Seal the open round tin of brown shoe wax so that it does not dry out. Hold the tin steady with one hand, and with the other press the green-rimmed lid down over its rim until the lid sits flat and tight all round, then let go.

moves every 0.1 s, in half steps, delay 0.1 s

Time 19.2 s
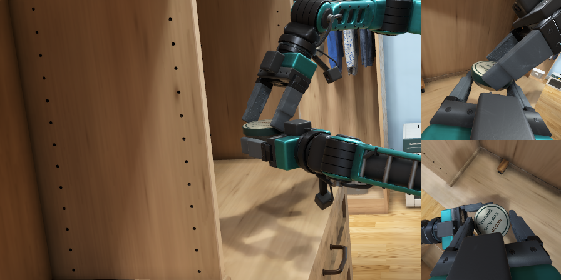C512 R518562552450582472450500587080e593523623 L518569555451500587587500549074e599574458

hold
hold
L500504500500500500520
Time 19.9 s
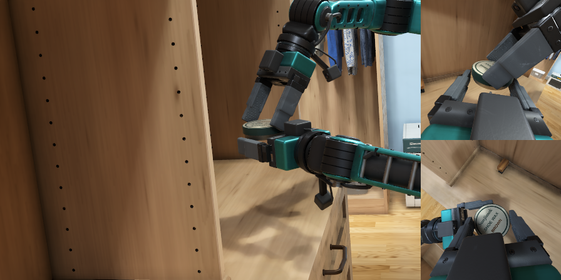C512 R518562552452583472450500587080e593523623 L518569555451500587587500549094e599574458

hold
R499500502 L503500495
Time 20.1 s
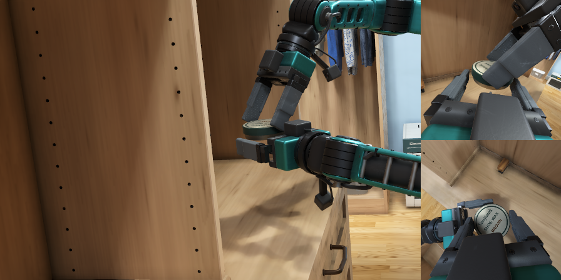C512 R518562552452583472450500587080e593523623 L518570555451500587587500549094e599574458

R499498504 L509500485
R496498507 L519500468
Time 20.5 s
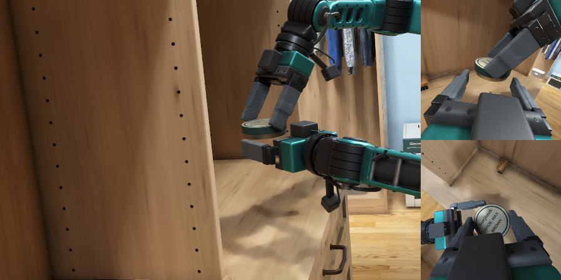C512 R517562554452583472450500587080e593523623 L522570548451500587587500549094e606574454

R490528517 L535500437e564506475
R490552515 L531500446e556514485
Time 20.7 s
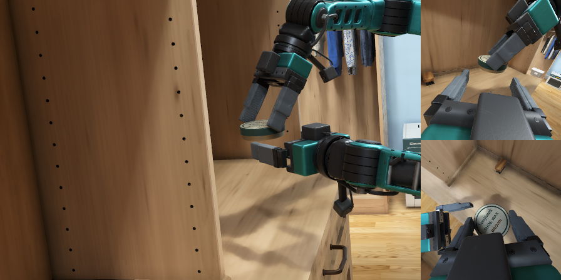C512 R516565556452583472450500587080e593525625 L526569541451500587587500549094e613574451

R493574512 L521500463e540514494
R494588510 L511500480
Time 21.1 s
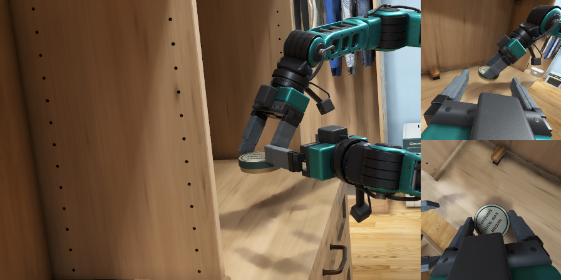C512 R514583558452583472450500587080e591534627 L529570536451500587587500549094e619576450

R498584507
R499570504
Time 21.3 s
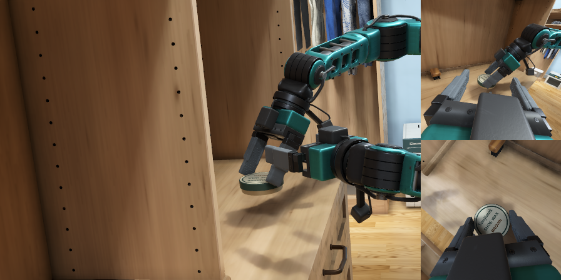C512 R514593559451583472450500587080e591539627 L529569536451500587587500549094e619576450

R500552500
R500534500
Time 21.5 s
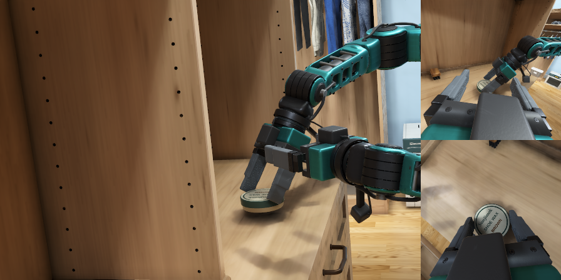C512 R514599559451583472450500587080e591542626 L529570536451500587587500549094e619576450

R500518500
hold
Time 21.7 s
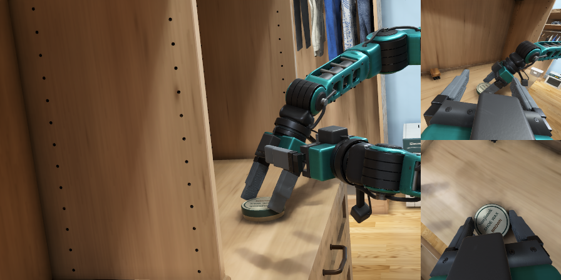C512 R514601559451583472450500587080e591544626 L529570536451500587587500549094e619576450

R502502499
hold
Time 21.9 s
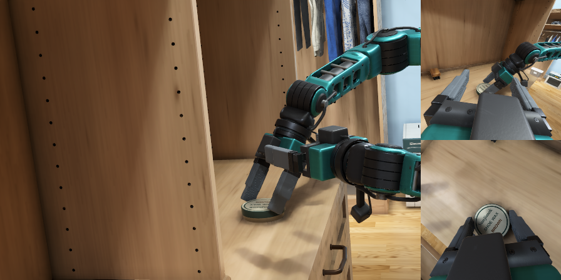C512 R514601559451583472450500587080e591544626 L529569536451500587587500549094e619576450

hold
R500502500500500500514
hold
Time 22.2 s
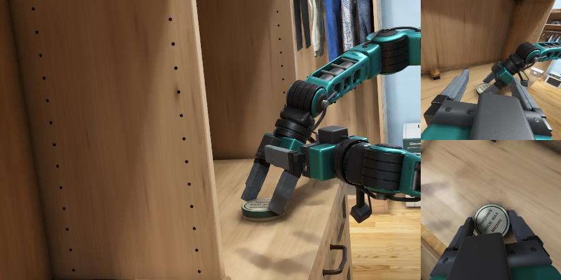C512 R514601559451582472451500587080e591544626 L529569536451500587587500549094e619576450

hold
hold
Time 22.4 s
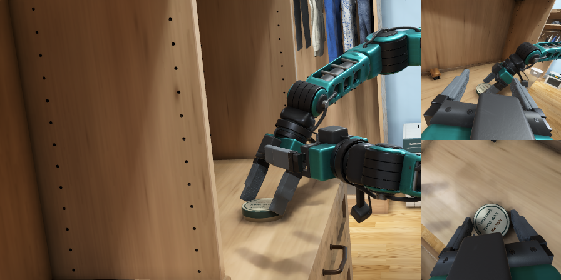C512 R514602559451583472451500587094e591544626 L529570536451500587587500549094e619576450

hold
hold
R500492500
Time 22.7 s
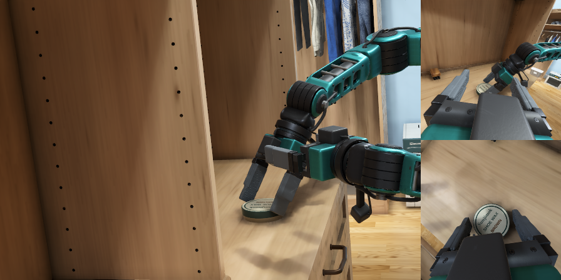C512 R514602559451583472451500587094e591544626 L529569536451500587587500549094e619576450

R500480500
R502460501
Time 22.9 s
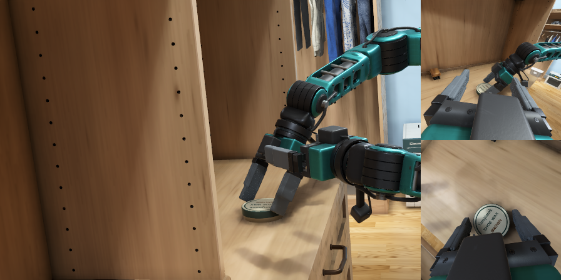C512 R514600559451583472451500587094e591543627 L529570536451500587587500549094e619576450

R505440503
R510426508
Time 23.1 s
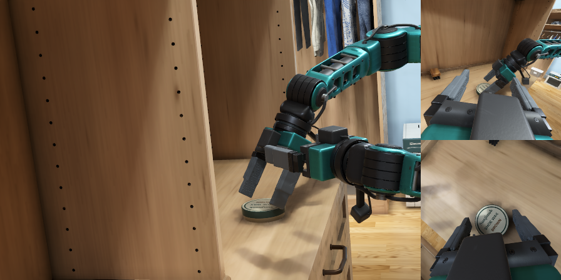C512 R514595559451583472451500587094e591539628 L529570536451500587587500549094e619576450

R524420512
R529428515
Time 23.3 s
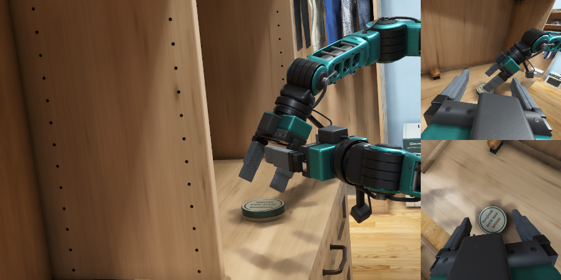C512 R516586560451582472451500587094e592534632 L529570536451500587587500549094e619576450

R524450514
R515472509
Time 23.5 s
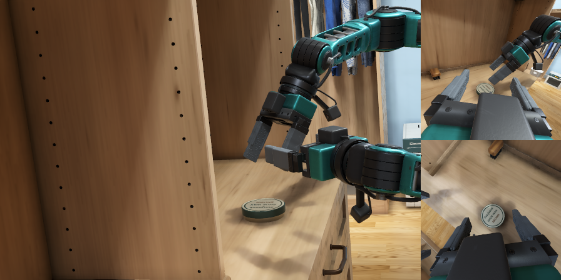C512 R519579562451582472451500587094e593530635 L529569536451500587587500549094e619576450

R505488503
hold
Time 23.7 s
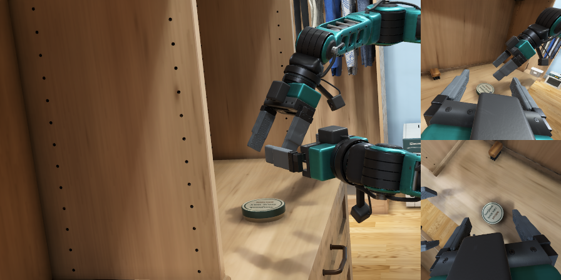C512 R520576562451582472451500587094e593529636 L529570536451500587587500549094e619576450

hold
R500502500
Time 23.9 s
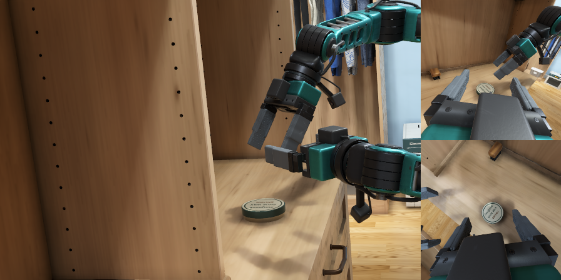C512 R520576563451583472451500587094e593529636 L529570536451500587587500549094e619576450

hold
hold
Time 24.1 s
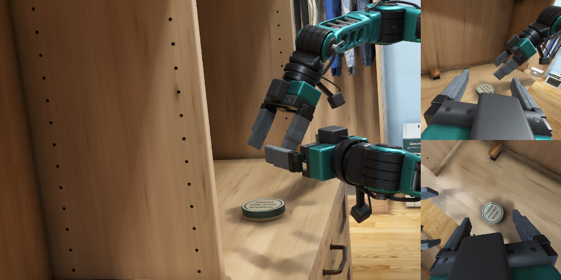C512 R520576562451583472450500587094e593529636 L529569536451500587587500549094e619576450

hold
hold
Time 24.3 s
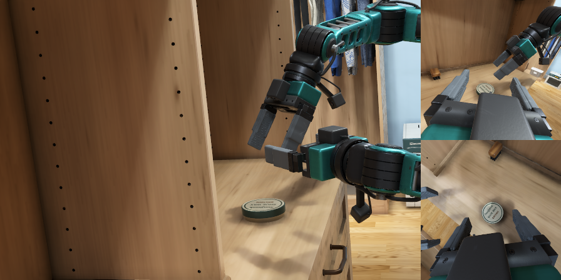C512 R520577562451583472450500587094e593529636 L529569536451500587587500549094e619576450

hold
hold
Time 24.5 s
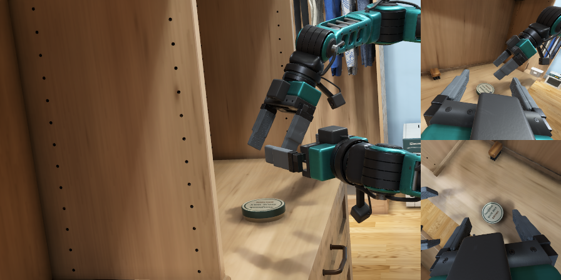C512 R520577563451583472450500587094e593529636 L529569536451500587587500549094e619576450

done
